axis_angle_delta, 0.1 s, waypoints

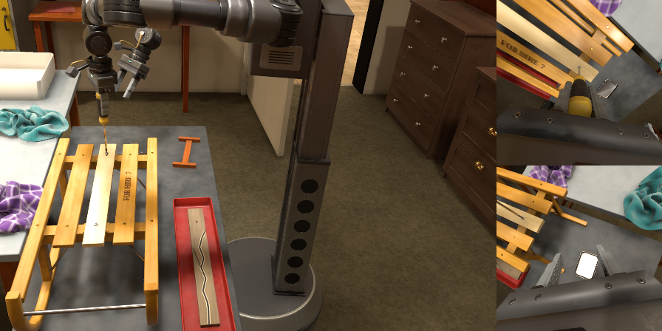R 561 -61 1026, 40 41 -82, 72 -70 0, 62. L 554 191 1084, 0 0 -100, 51 -86 0, 29. Base. Camera 177 1481 1744, -4 -84 -54, -100 0 8

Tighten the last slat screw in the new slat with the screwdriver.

right position: 0.0 0.0 0.0; rotation: -0.93 -0.26 -0.26 0.3
left position: 0.0 0.0 0.0; rotation: 0.00 0.00 1.00 42.4; gripper: 0.0
base: 0.0 0.0 0.0
